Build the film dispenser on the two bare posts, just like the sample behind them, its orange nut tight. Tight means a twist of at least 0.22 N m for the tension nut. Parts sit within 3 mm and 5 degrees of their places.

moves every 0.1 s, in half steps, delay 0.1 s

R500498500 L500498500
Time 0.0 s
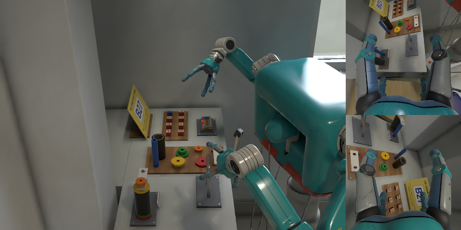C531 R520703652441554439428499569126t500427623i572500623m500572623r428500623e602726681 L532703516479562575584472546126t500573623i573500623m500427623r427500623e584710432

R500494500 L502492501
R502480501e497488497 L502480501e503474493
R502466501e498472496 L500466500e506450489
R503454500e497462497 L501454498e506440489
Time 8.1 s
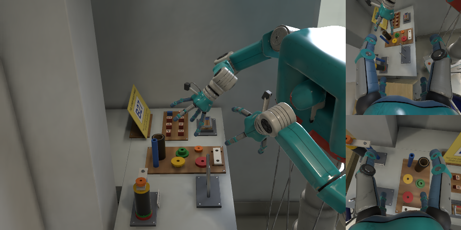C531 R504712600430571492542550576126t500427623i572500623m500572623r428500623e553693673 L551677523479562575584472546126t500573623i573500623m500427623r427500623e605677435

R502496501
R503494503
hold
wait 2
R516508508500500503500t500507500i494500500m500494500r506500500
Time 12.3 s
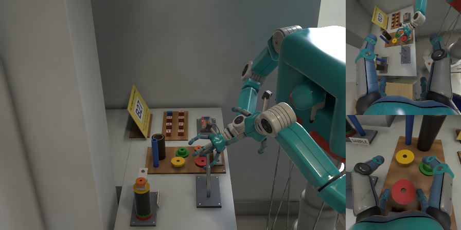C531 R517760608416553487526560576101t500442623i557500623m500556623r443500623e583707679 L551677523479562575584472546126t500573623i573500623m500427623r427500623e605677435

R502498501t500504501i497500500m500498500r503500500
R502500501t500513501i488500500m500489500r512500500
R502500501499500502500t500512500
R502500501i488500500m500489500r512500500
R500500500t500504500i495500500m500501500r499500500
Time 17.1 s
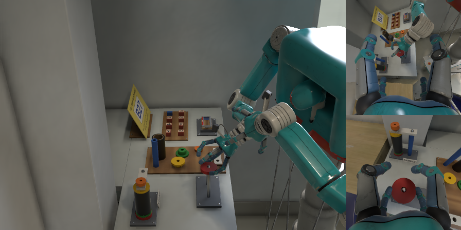C531 R520731556419556483524559577076t500458623i530500622m500548623r454500623e564718635 L551677523479562575584472546126t500573623i573500623m500427623r427500623e605677435

R504582498e525512510
R504588498m500487499
R503586497
R501568498
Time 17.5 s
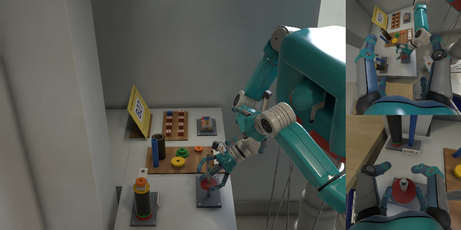C531 R520750556419556483524558578076t500458623i530500622m500548623r455500623e569720637 L551677523479562575584472546126t500573623i573500623m500427623r427500623e605677435

R504550498
R504532498
R503520497
R503508497
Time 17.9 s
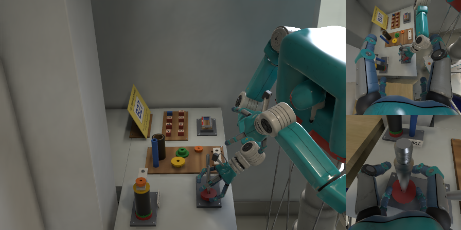C531 R520761556419556483524558578076t500458623i530500622m500548623r455500623e571721636 L551677523479562575584472546126t500573623i573500623m500427623r427500623e605677435

hold
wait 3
Rt500498500i503500501m500490500r508500500
Rt500488501i516500503m500501501r496500501
Rt500480501i531500503m500515501r482500501
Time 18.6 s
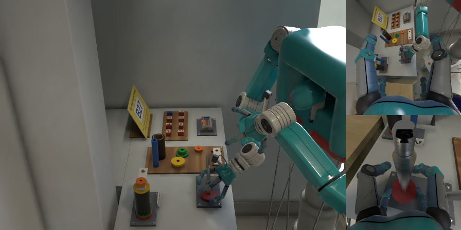C531 R520762556419557483524558578077t500458623i531500622m500548623r455500623e571721636 L551677523479562575584472546126t500573623i573500623m500427623r427500623e605677435

Rt500479499i533500500m500519499r478500499
R503496500t500485498m500521498r481500498
Rt500492499m500521497r482500497
Rm500521495r483500496
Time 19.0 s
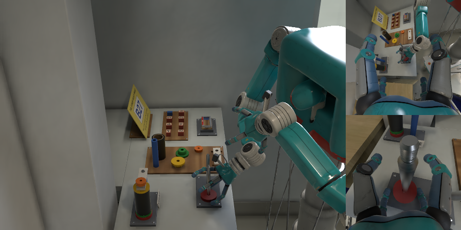C531 R520760555419556482523559577107t500435623i563500624m500555625r443500625e571721636 L551677523479562575584472546126t500573623i573500623m500427623r427500623e605677435

R502506504m500522494r483500495
R501506506m500523493r484500495
R505500507m500524492r484500494
R515480510m500525491r494500497
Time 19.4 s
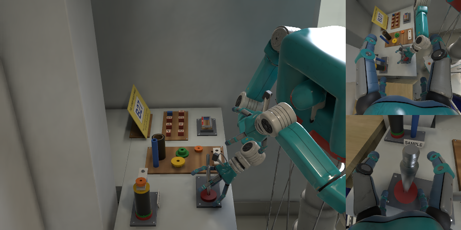C531 R520759555419556482523559577114t500432623i567500623m500559625r431500623e571721636 L551677523479562575584472546126t500573623i573500623m500427623r427500623e605677435

R528458513m500523491r503500501
R540430514500498500500m500511494r507500503
R550412515500496500500m500492503r507500503
R554408516500496500500m500486506e512504510
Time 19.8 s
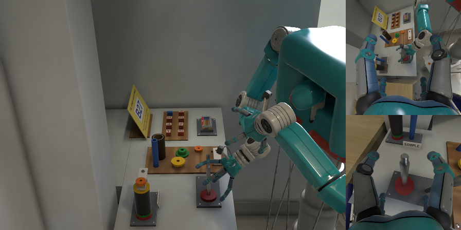C531 R526751557420557482523558578126t500432623i567500623m500583617r427500622e572721639 L551677523479562575584472546126t500573623i573500623m500427623r427500623e605677435

R550412520501496498500t500504500i495500500m500486505r506500501
R532426544501496498500t500511500i488500500m500483503r512500500
R504448568501496498500i488500500m500486501r512500500
R474482582501496498500t500507500i488500500m500488500r511500500
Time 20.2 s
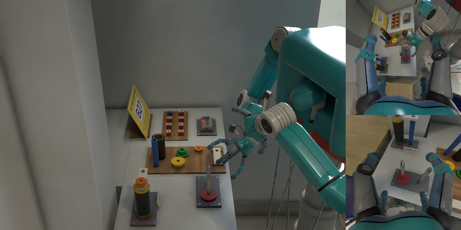C531 R536733562421558479521558579117t500437623i562500623m500567623r436500624e573721643 L551677523479562575584472546126t500573623i573500623m500427623r427500623e605677435

R455512584500496500500t500504500i488500500m500488500r511500500
R448524584500496500500t500504500i488500500m500488500r511500500e500450605
R445526584t500505500i494500500m500488500r511500500e502444599
R443526585500496497500t500507500i495500500m500495500r505500500e501436594
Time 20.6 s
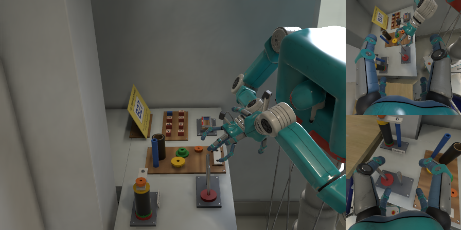C531 R527733580422558477519557580093t500445623i547500623m500551623r450500623e571712664 L551677523479562575584472546126t500573623i573500623m500427623r427500623e605677435

R445526584t500509500i496500500m500495500r505500500
R445528587500496500500t500509500m500496500r504500500
R443526585500496500500t500499500i496500500m500495500r505500500
R445526584501496498500t500504499i489500498m500488498r511500498
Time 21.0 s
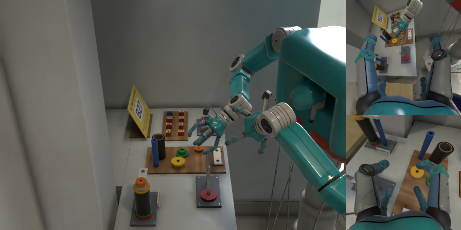C531 R514739599423559475517557580076t500455623i542500623m500544623r457500623e571698683 L551677523479562575584472546126t500573623i573500623m500427623r427500623e605677435

R446528582t500501500i499500500m500499500r502500500
R449536579500496500500t500507499i495500499m500495499r505500499
R456542570t500502500i505500501m500505501r495500501
R473542543500498500500
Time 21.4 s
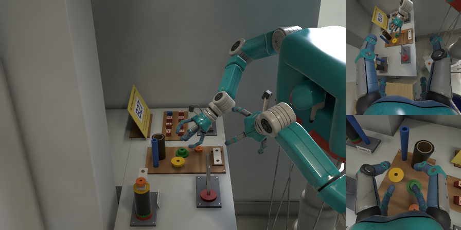C531 R502746618425560473515557581067t500458623i537500623m500538623r463500623e572685692 L551677523479562575584472546126t500573623i573500623m500427623r427500623e605677435

R492536516501498498500
R499522504r498500500
hold
hold
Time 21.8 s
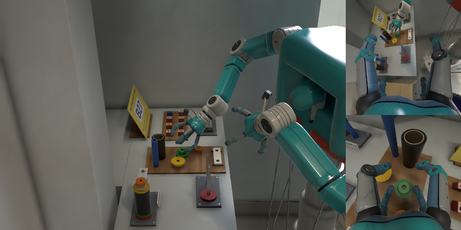C531 R498754624426560472515556581069t500459623i541500623m500541623r459500623e572686692 L551677523479562575584472546126t500573623i573500623m500427623r427500623e605677435

hold
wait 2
R500512500
R500526500499500502500e513526490
R500530500e517530488
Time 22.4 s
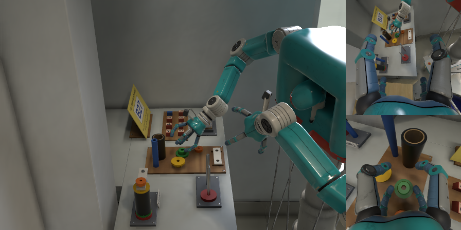C531 R498755624425560472515556581069t500459623i541500623m500541623r459500623e572687692 L551677523479562575584472546126t500573623i573500623m500427623r427500623e605677435

R500524500t500504500i496500500m500496500r504500500
R502516501t500512500i488500500m500488500r512500500
R502506501t500512500i488500500m500488500r512500500
R500502500t500512500i488500500m500488500r512500500
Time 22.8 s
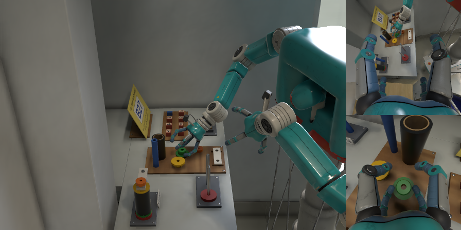C531 R498761624425560472514557581061t500463623i537500623m500537623r463500623e575692689 L551677523479562575584472546126t500573623i573500623m500427623r427500623e605677435

R500502500t500501500i498500499m500497499r503500499
Rt500501499i495500498m500493497r507500497
R502502501t500503498i493500497m500489496r511500496
Rt500504498
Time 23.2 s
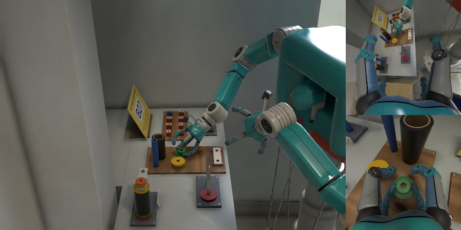C531 R498762624425560472514557581048t500471623i528500623m500532623r468500623e575693689 L551677523479562575584472546126t500573623i573500623m500427623r427500623e605677435

hold
hold
hold
hold
R505476494
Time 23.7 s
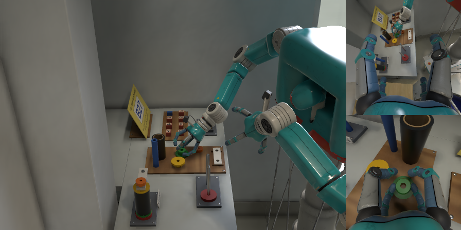C531 R498762624425560472514557581043t500475621i521500620m500531623r469500623e575693689 L551677523479562575584472546126t500573623i573500623m500427623r427500623e605677435

R508452484
R513434462500498500500
R519428441
R524426432501496498500
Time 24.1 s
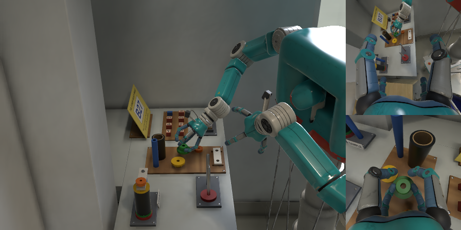C531 R500751618425560471514557581043t500475621i521500620m500531623r469500623e572689690 L551677523479562575584472546126t500573623i573500623m500427623r427500623e605677435

R525426431
R524428429500498500500
R526430426500498500500e468520466
R528432425e466528457
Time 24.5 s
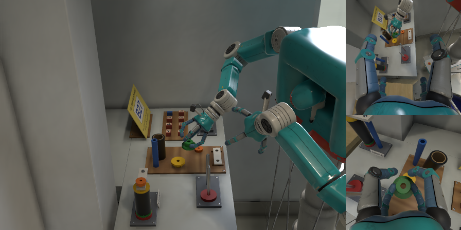C531 R506736602426561470513556582043t500475621i521500620m500531623r469500623e565688687 L551677523479562575584472546126t500573623i573500623m500427623r427500623e605677435

R526434423501498498500e460530447
R527442419501496498500
R531454414500496500500
R533474408
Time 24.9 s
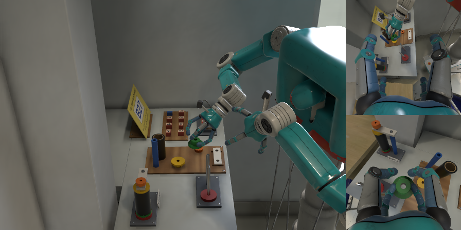C531 R512723584428561469512556582043t500475621i521500620m500531623r469500623e557694675 L551677523479562575584472546126t500573623i573500623m500427623r427500623e605677435

R533488406498498499500e457528401
R532498407e463522403
R530504416500498500500
R525504438
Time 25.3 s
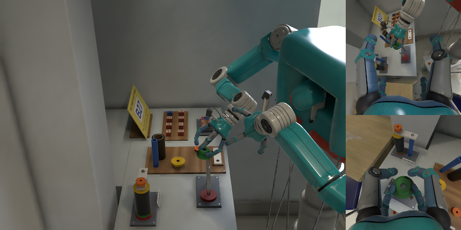C531 R519722563428562468511556582043t500475621i521500620m500531623r469500623e548701653 L551677523479562575584472546126t500573623i573500623m500427623r427500623e605677435

R516502461500498500500
R507500482
hold
hold
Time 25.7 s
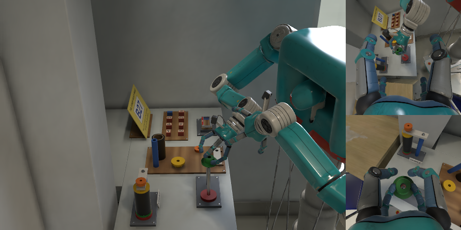C531 R521723556429562467510556582043t500475621i521500620m500531623r469500623e547704643 L551677523479562575584472546126t500573623i573500623m500427623r427500623e605677435

hold
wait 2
R503506500
R503516500
R502520501
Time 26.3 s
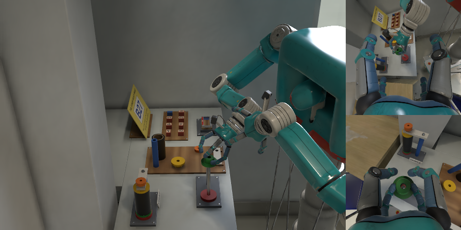C531 R521723556429562467510556582043t500475621i521500620m500531623r469500623e547704643 L551677523479562575584472546126t500573623i573500623m500427623r427500623e605677435

R502522501
R502526501
R501532498
R503552500
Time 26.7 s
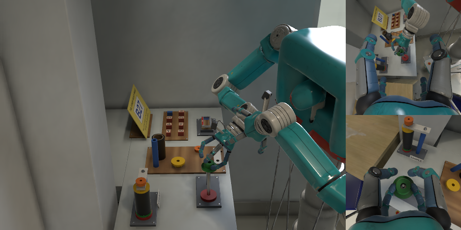C531 R521729556429562467510556582043t500475621i521500620m500531623r469500623e549706644 L551677523479562575584472546126t500573623i573500623m500427623r427500623e605677435

R503574500e528522507
R503586500e532526505
R504586501e530522501
R504574501
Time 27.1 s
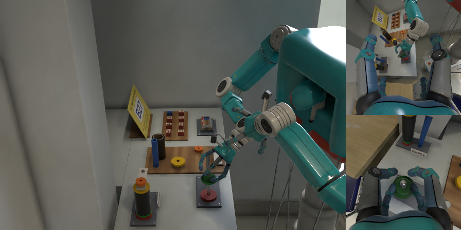C531 R521744556429562467510556582043t500475621i521500620m500531623r469500623e554710645 L551677523479562575584472546126t500573623i573500623m500427623r427500623e605677435

R503554500
R504536501
R503522500
R504510498
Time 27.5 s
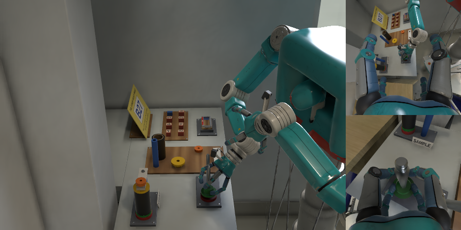C531 R521758556429562467510556583043t500475621i521500620m500531623r469500623e558713645 L551677523479562575584472546126t500573623i573500623m500427623r427500623e605677435

hold
Rr510500497
hold
hold
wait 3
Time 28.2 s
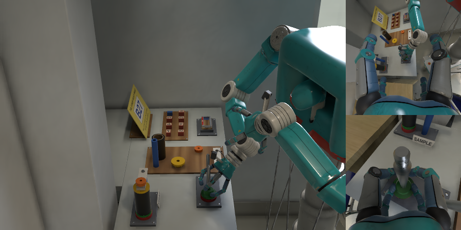C531 R521759556429562467510555583043t500475621i521500620m500531623r469500623e558713644 L551677523479562575584472546126t500573623i573500623m500427623r427500623e605677435

hold
hold
hold
hold
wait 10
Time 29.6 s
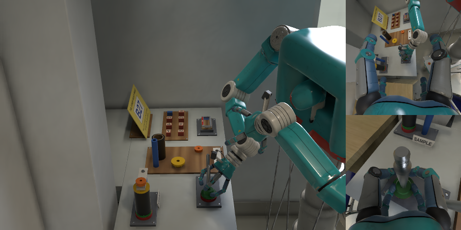C531 R521759556429562467510555583043t500475621i521500620m500531623r469500623e558713644 L551677523479562575584472546126t500573623i573500623m500427623r427500623e605677435

Rt500499500i501500500
R504498501t500493501i507500501m500497499r503500499
Rt500482502i520500503m500510501r490500501
R503498500t500476502i528500503m500519501r481500501
Rt500481501i524500501m500521500r479500500
Ri514500500m500523499r479500499
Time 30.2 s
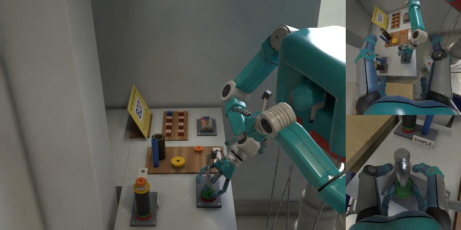C531 R521758556429562467510556582062t500459623i537500623m500534623r465500623e558713644 L551677523479562575584472546126t500573623i573500623m500427623r427500623e605677435

R502504504m500523499r483500499
R502502504m500525499r496500500
R502500504m500526498r502500500
R501496506m500527498
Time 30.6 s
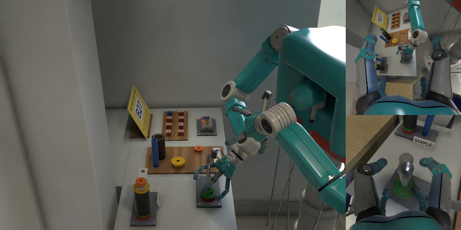C531 R522758555429562467509556583079t500449623i551500623m500541623r445500623e558713644 L551677523479562575584472546126t500573623i573500623m500427623r427500623e605677435

R501476506501504496500m500527497
R499450504499506492500m500518498
R498418499499512486500m500494501
R500402500499520479500m500486502
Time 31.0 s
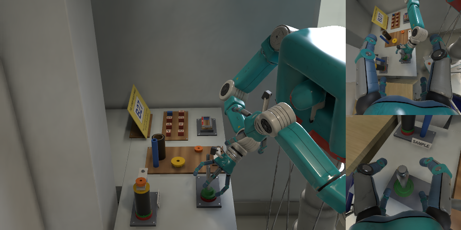C531 R521752556430564468513555582105t500449623i551500623m500566621r448500623e556711645 L551677523479562575584472546126t500573623i573500623m500427623r427500623e605677435

R500394500502522476500m500487502e475488461
R497396500502522476500e474488453
R490406510500522474500e466476457
R479424519500524474500t500501500i496500500m500496500r505500500e453460475
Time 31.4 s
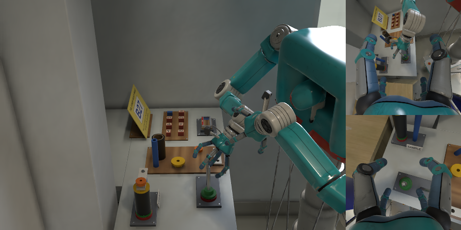C531 R521731556438576479535551578092t500449623i551500623m500553623r448500623e550708637 L551677523479562575584472546126t500573623i573500623m500427623r427500623e605677435

R465448536501524473500t500509500i489500500m500488500r513500500e449448502
R451474551503522474500i489500500m500488500e455446530
R440496562502522476500t500509500i488500500m500488500r512500500e460440552
R435512568500522474500t500506500i488500500m500488500r512500500e474448561
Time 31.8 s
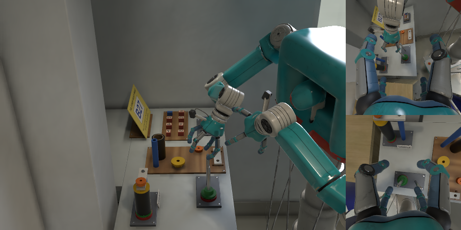C531 R514720563452587489558541570076t500455623i543500623m500544623r457500623e540698637 L551677523479562575584472546126t500573623i573500623m500427623r427500623e605677435

R429516574500524474500t500511500i488500500m500488500r512500500
R431516573500522474500t500512500i494500500m500490500r505500500
R432518574500522474500t500508500i494500500m500495500r505500500
R431518573500522477500t500505500m500497500
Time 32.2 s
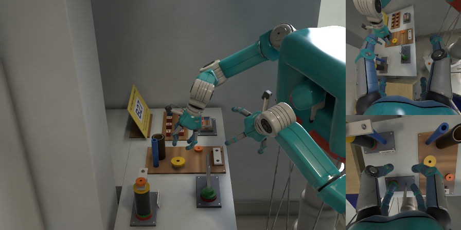C531 R499723579468595496576528558051t500467623i531500624m500531623r469500623e537690649 L551677523479562575584472546126t500573623i573500623m500427623r427500623e605677435

R431518573500522477500t500503499i493500498m500495499r506500499
R431518573500522474500t500502500i499500500m500499500r502500500
R435524568500522474500
R441530560502520478500
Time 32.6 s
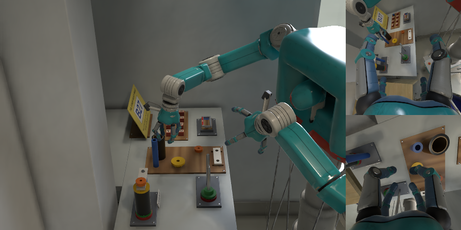C531 R484728595487599499589512544042t500472623i526500623m500527623r473500623e535685652 L551677523479562575584472546126t500573623i573500623m500427623r427500623e605677435

R456526544501514486500i501500500r499500500
R474518528500510490500
R490508512
R499500504
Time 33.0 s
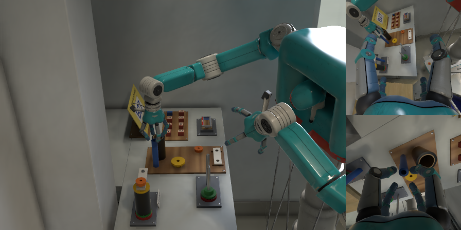C531 R474734606500600500594500534042t500472623i527500623m500528623r473500623e533683649 L551677523479562575584472546126t500573623i573500623m500427623r427500623e605677435

hold
hold
hold
R502516501
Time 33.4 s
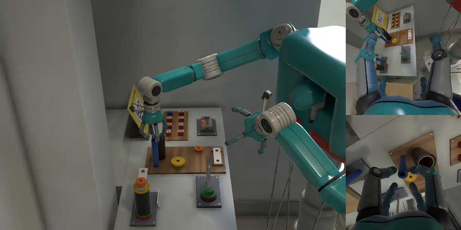C531 R474734606500600500594500533042t500472623i528500623m500528623r472500623e533683649 L551677523479562575584472546126t500573623i573500623m500427623r427500623e605677435

R502532501
R503536500
R501530498499500502500
R501518498
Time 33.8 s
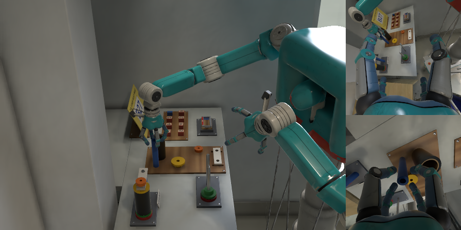C531 R474741606500600500594500533042t500472623i528500623m500528623r472500623e533685648 L551677523479562575584472546126t500573623i573500623m500427623r427500623e605677435

hold
hold
Rt500505500i496500500m500496500r504500500
R502496501t500512500i488500500m500488500r511500500
Rt500513500i488500500m500488500r511500500
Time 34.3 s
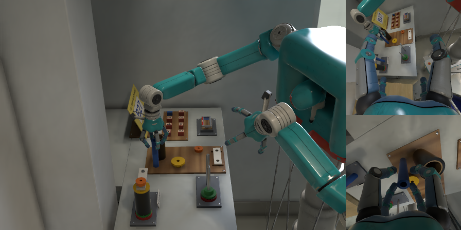C531 R474743606500600500594500533041t500473623i527500623m500527623r473500623e534686647 L551677523479562575584472546126t500573623i573500623m500427623r427500623e605677435

Rt500506500i492500500m500489500r511500500
Rt500504500i494500500m500494500r505500500
Rt500503499i497500499m500497499r502500499
Rt500507497i492500496m500493496r506500497
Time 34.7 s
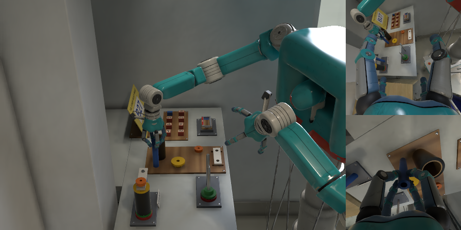C531 R474743606500600500594500533020t500484624i517500624m500517624r484500624e534686647 L551677523479562575584472546126t500573623i573500623m500427623r427500623e605677435

Rt500510495i487500493m500487493r511500494
Rt500511494i486500492m500485492r513500493
Ri486500492
Rm500485492
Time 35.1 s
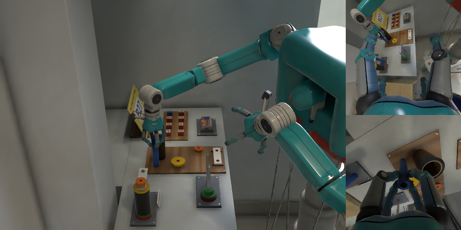C531 R474743606500600500594500533017t500485623i515500623m500516623r485500622e534686647 L551677523479562575584472546126t500573623i573500623m500427623r427500623e605677435

hold
Ri486500493
hold
hold
R502484501
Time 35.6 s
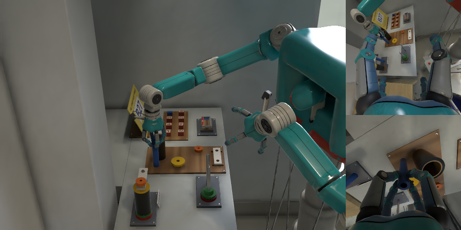C531 R474743606500600500594500533017t500485623i515500623m500516623r485500622e534686647 L551677523479562575584472546126t500573623i573500623m500427623r427500623e605677435

R502468501
R502448501
R504436498500498500500e494484508
R519432490500492500500e494484511
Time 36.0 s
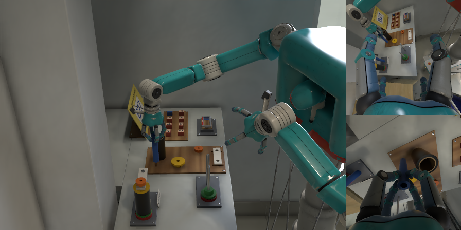C531 R474735606500600500594500533017t500485623i515500623m500516623r485500622e533684649 L551677523479562575584472546126t500573623i573500623m500427623r427500623e605677435

R538438482500484500500e495474525
R557446474500476500500e494462533
R569454466501470498500e493458531
R573454464500466497500t500512494i485499492m500484491r513499493e492460522
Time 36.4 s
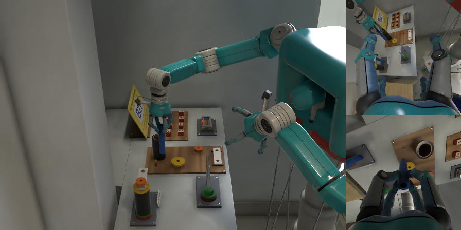C531 R483722601499600500589501546017t500486623i515500623m500516623r485500622e532678654 L551677523479562575584472546126t500573623i573500623m500427623r427500623e605677435

R571452463500466497500e492458516
R570448464500466500500e489460507
R569446466500466500500e487456503
R569448466500468497500e487460494
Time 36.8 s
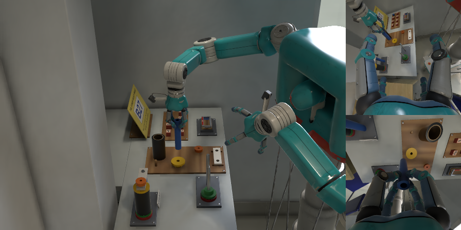C531 R499712593499600500574501568017t500486623i515500623m500516623r485500622e530669657 L551677523479562575584472546126t500573623i573500623m500427623r427500623e605677435

R567452465500468497500e486456489
R570462464498468499500e489470486
R567476465498470499500e489486478
R554488472500476500500
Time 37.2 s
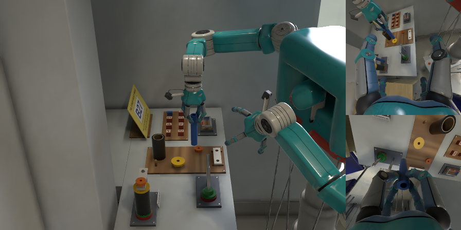C531 R514703584500600500555500584017t500486623i515500623m500516623r485500622e527660656 L551677523479562575584472546126t500573623i573500623m500427623r427500623e605677435

R534494484500486500500e494494485
R516498493500494500500e497492495
hold
hold
